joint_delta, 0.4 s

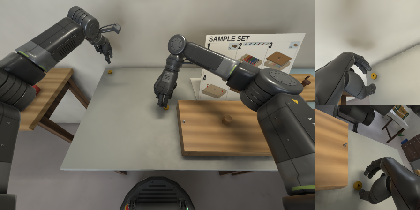R joints 95 17 -83 66 120 -99 -96, 494 -43 62, 0 0 -100, -86 50 0, 37, tips 15 21 124, 23 73 125, 6 73 126, -10 40 66, -21 39 59. L joints 99 31 -77 61 59 -72 40, 727 256 130, 1 2 -100, -99 -17 -1, 34, tips 15 -22 124, 23 -71 125, 6 -71 124, -10 -40 66, -21 -40 59. Torso joints 179. Base. Head 0 43. Camera 161 1 471, 60 0 -80, 0 -100 0

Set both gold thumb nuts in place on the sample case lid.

R500503501504498504501501t500499500i500500500m500500500r500500500l500500500 L466428517273502590417504t500502500i500498501m500498501r500500501l500500501 B500500500 E499500
